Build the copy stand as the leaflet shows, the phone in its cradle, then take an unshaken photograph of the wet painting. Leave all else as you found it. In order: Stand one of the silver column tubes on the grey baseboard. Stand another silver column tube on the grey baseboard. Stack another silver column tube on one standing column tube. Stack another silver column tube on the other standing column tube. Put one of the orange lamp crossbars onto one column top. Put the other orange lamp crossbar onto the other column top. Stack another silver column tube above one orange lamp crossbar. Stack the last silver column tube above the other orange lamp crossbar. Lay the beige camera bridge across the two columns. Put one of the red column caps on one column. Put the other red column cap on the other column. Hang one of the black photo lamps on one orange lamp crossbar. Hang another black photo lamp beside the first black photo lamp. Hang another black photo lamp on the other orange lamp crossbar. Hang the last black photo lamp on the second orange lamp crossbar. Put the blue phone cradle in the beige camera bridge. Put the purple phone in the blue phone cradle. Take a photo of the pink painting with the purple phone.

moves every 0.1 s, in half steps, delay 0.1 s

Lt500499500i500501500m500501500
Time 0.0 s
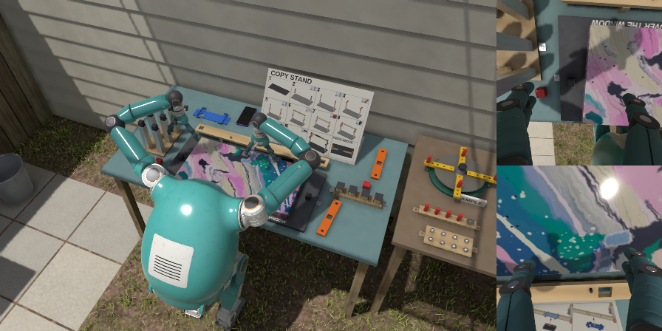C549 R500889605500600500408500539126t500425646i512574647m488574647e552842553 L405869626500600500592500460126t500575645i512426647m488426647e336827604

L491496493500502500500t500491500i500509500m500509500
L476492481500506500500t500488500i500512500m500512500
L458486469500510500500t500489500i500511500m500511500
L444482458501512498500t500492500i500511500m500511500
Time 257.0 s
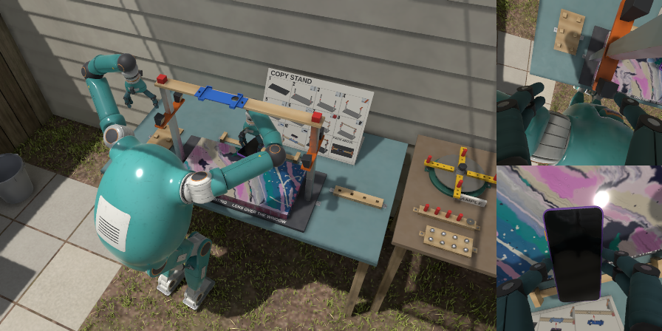C549 R489876608491599488420500560070t500452645i512540647m488540646e515823544 L374802607502599510598500481104t500562645i512440647m488440647e319779640

hold
hold
hold
hold
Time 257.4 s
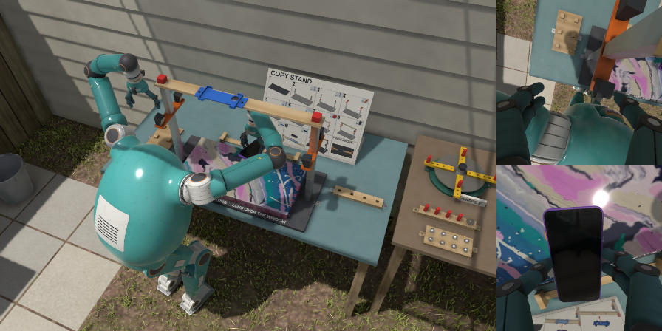C549 R490876606491599488420500561070t500452645i512540647m488540646e515823541 L375802607502599510598500479104t500562645i512440647m488440647e320779640

hold
R500498500 L500498500
R500486500e497508500 L498488499e495486496
R500466500501500498500e493510502 L498472496501500498500e492470491
R500448500e489500501 L498456496e495458491
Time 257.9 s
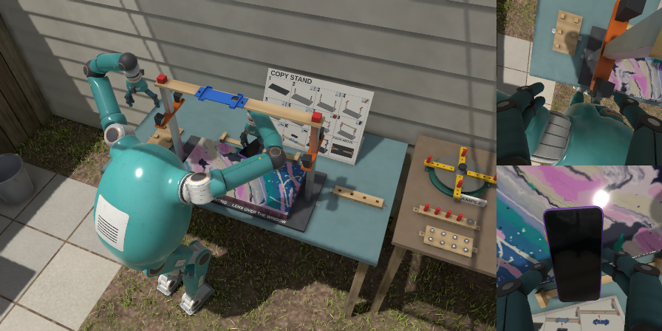C549 R490874607492599488420501561070t500452645i512540647m488540646e515823542 L375800607502599510598500479104t500562645i512440647m488440647e320778640

R500444500e485490503 L497448498e499454494
R500444500e483480502 L498446499e498450493
R498458499e482482501 L502456501e495454493
R498476499e478488498 L502472504e494464498
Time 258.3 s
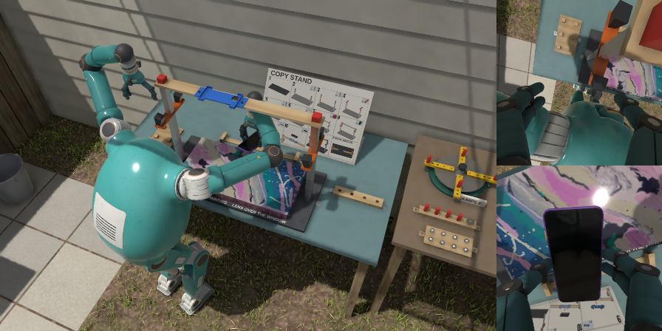C549 R490862607492599489420501561070t500452645i512540647m488540646e512821542 L374789606503599511598499479104t500562645i512440647m488440647e319768638

R500496500499500502500e482504501 L503490505499500502500e494480501
R500508500 L503502505
hold
hold
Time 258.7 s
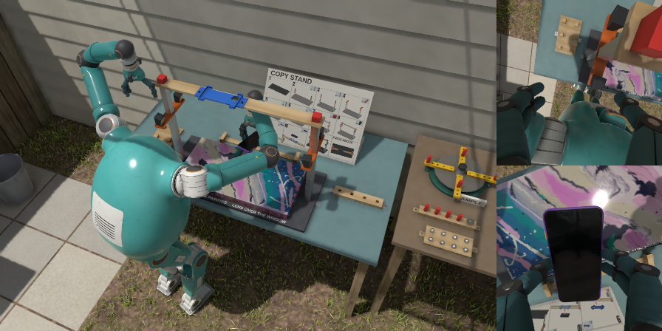C549 R490862606491599488421500561070t500452645i512540647m488540646e508821542 L375787607502600510598500479104t500562645i512440647m488440647e318763638

hold
R500500477501504498500e514494475
R501508453502510497500e529488447
R502516426504516495500e541474415
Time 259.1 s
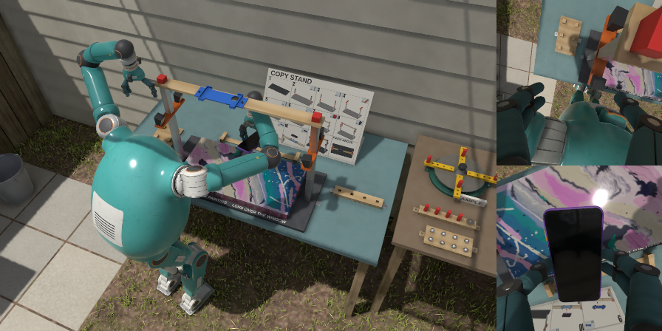C549 R490862603492599489422500562070t500452645i512540647m488540646e509821540 L375787607502599510598500479104t500562645i512440647m488440647e318763638

R499518408505522497500e543462397
R491514394504526498500e535468390
R484508394502528497500e526482396
R480496408502526497500e515484413
